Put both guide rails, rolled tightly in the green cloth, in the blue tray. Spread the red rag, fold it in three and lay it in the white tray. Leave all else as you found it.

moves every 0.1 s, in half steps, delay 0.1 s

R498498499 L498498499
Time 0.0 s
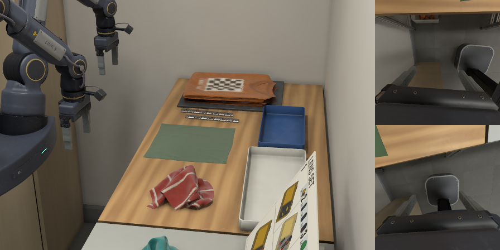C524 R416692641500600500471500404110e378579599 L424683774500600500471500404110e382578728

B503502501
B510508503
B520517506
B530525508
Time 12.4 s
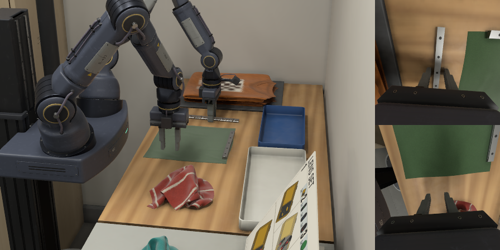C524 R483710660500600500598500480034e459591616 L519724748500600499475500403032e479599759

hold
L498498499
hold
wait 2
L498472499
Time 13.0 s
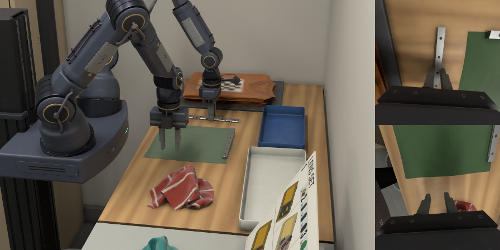C524 R483710660500600500598500480034e459591616 L519724748500600499475500403015e479599759

L498446495500504500500
L501434474501520498500
L503442451500540500500
L506466430500556500500
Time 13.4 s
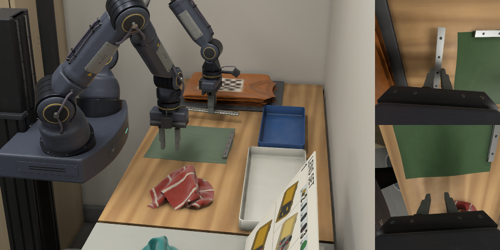C524 R483710660500600500598500480034e459591616 L519716747501600499470500405015e474594759

L506488421500564500500
L504500416501568498500
L505500414501570498500
L505498414500572500500e530520483
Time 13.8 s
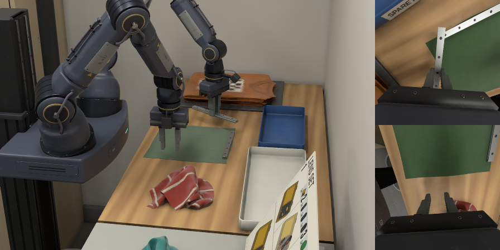C524 R483710660500600500598500480034e459591616 L521713729501600500428500431015e476594755

L506500417500570500500
L506500417499568497500
L505500414499570497500
L506500417500570500500
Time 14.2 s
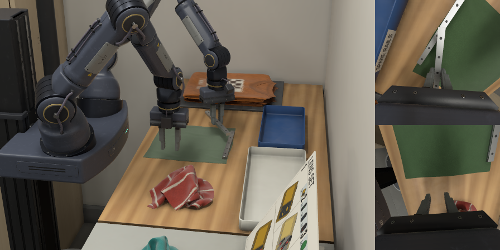C524 R483710660500600500598500480034e459591616 L522713712501600499403501474015e482597751

L506506421500566500500
L503520437500552500500
L501536461499532497500
L500544480499516497500
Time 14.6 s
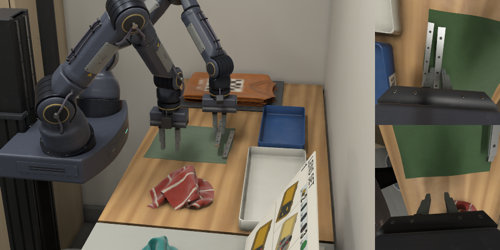C524 R483710660500600500598500480034e459591616 L523716698500600499401500516015e489603745

L498544495500506500514
L497528501500500500507
L497512501
hold
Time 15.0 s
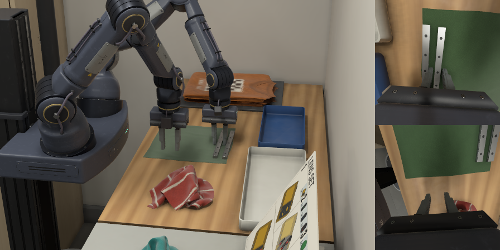C524 R483710660500600500598500480034e459591616 L523724696501600499402501521023e493608742

hold
L498498499
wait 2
L498476499
R496500503 L492456503500500500505
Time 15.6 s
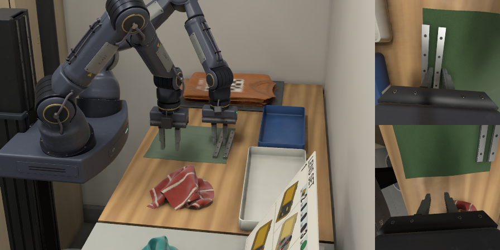C524 R483710660500600500598500480034e459591616 L523724696501600499402501520022e493608742

R489502515 L470452517
R477504529 L442466534502500501504
R469506543 L421480547
R466506548 L411490553
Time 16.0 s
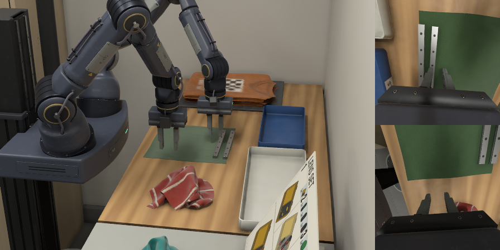C524 R481710662500600500598500480034e460591618 L520717699501600499402501520023e487601745

R465508550500502500500 L407496556e453466533
R465508550 L409498552500500500504
R465508550 L406498553
R465508550 L404498554501500503507
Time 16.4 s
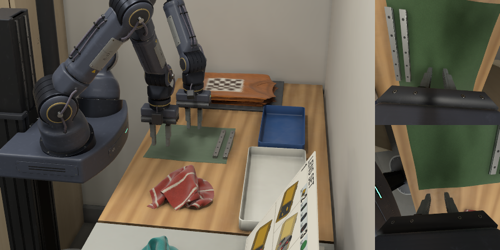C524 R474712673500600500598500479034e461591628 L500715711501600499402501520026e477593751

R466506548 L406498553
R464506547 L409498552
R469506543 L419498546
R475506535 L434498537
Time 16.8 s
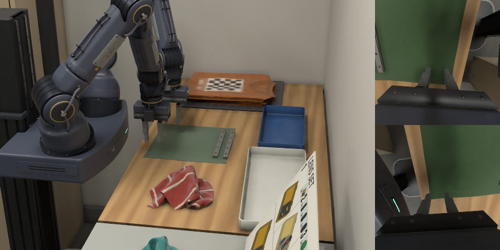C524 R468714683500600500598500479034e461591638 L481715722500600500402500520033e466587755

R485502522e503506517 L459500521
Re504504502 L484498506502500501504
hold
R497500496
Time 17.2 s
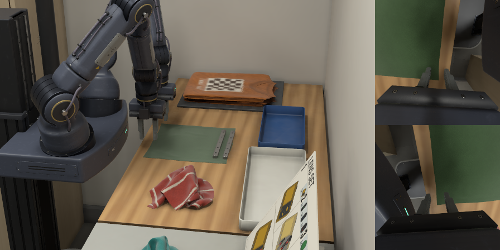C524 R464715689500600500598500479034e461592643 L472715728500600500402500520033e461584756

L498500499
L498500499500500500497
hold
hold
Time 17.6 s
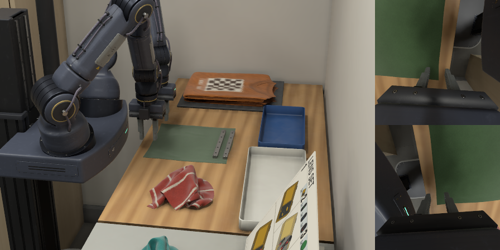C524 R464715688500600500598500479034e461592643 L472715728500600500402500520037e461584756

R500514496501500498503 L499514497499500497495
R501528494499500497500 L500528496500500496500
R500534496499500497500 L498536495
R499532497 L497532496
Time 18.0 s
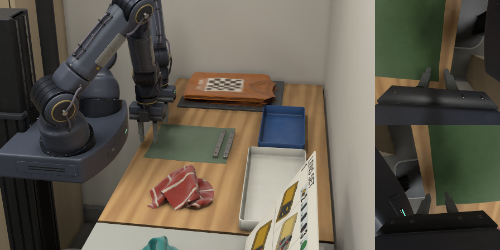C524 R465718688501600500598499479034e461594645 L473717727501600500402501520032e465586755

R498530499501500498495 L498530499
R496530498 L498528499
R498518499 L498518499498500499500
R499506497500500500505
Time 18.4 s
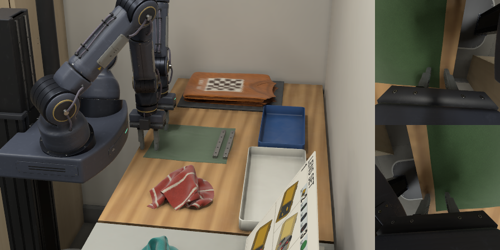C524 R465724688501600500598498479037e463597651 L473724727501600500402501520032e475592754

hold
R496502498500500500468 L499502497502500501468
hold
hold
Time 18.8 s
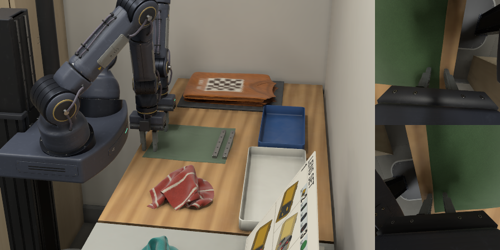C524 R465725688502600500598498479019e463597651 L473725727502600500402502520032e475593754

R496502498
hold
hold
hold
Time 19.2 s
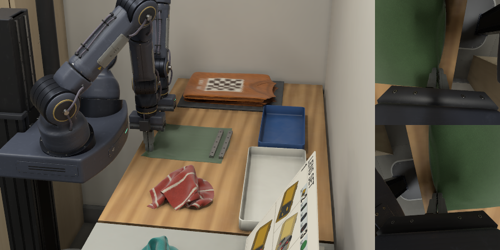C524 R465725688502600500598498479002e463597651 L473725727502600500402502520002e475593754

L497502501500500500500
hold
hold
hold
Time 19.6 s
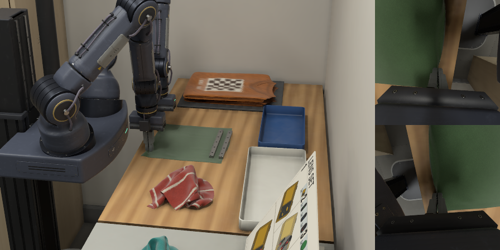C524 R465725688502600500598498479002e463597651 L473725727502600499402502520002e475593754

R511480496 L509480500e475480497
R525456494501500503500 L523456498502500501500e447462499
R536434490 L537436493e426454512
R538428489 L538430489501500503500e424462520
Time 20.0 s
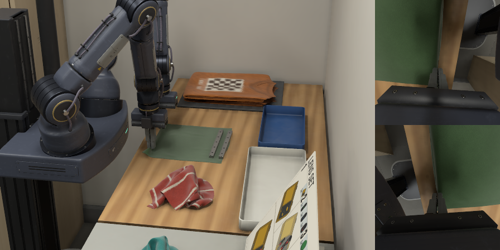C524 R467721687501600500598499479002e463595646 L475721727502600500402502520002e470589754

R552426489 L550428488
R569434486 L565434484
R590444483 L586442481498500499500
R601460479499500497500 L600458481497500496500
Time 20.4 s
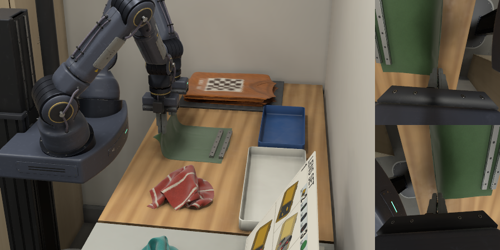C524 R478706685501600500598499479002e462592632 L486707725501600500402501520002e457583757

R607470480498500495500 L607470480498500495500
R606476481498500495500 L607476480501500494500
R610480479499500493500 L607478480501500494500
R610486479499500493500 L610484479499500493500
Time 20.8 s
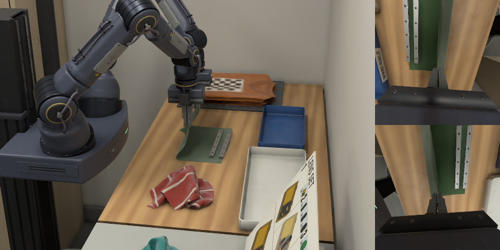C524 R497700682502600499598498479002e465595627 L504700721502600499402503520002e463586757

R610492477499500493500 L610492479499500493500
R607502480499500493500 L607502480499500493500
R608510478499500493500 L610510479
R607520480499500493500 L607520480499500493500
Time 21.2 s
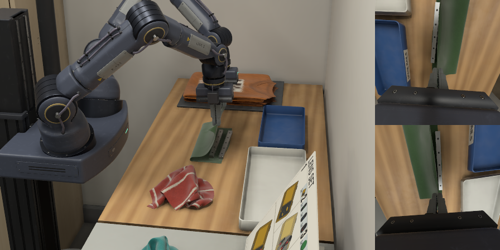C524 R522698677507600499598493480002e472602626 L530698716507600499402507520002e475593754

R607526480499500493500 L607526480499500493500
R604530481499500493500 L605528479499500493500
R595528481499500493500 L597528482499500493500
R583524484 L583524484501500494500
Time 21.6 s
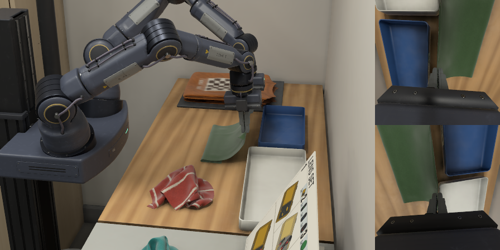C524 R542702673510600498597490480002e480615630 L549702712510600498403510520002e489605749

R566518487500500496500 L566518487501500494500
R552514489 L552512489
R545510490 L544510492
R541508493 L540508490
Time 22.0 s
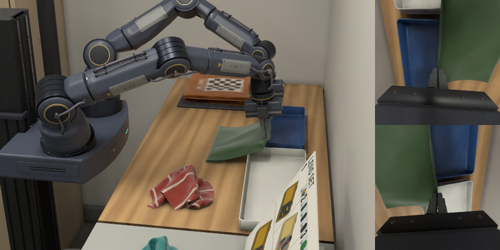C524 R560707669512599497597487480002e485629635 L567708709513599498403513520002e497615744

R531508495501500498522 L532508493500500500522
R515504496
hold
hold
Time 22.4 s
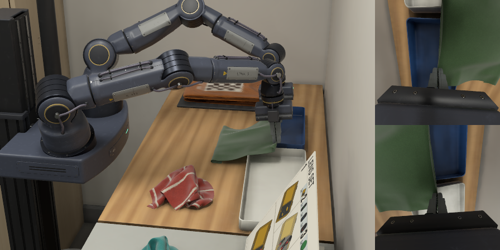C524 R566709668513599498597487480002e487638639 L574709708513599497403513520002e501621740

hold
hold
hold
hold
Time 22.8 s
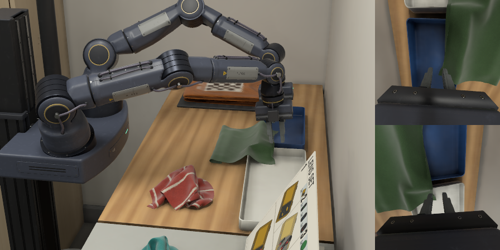C524 R567709668513599498597487480024e487638639 L574709708513599497403513520024e500621740

hold
hold
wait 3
R495498497
hold
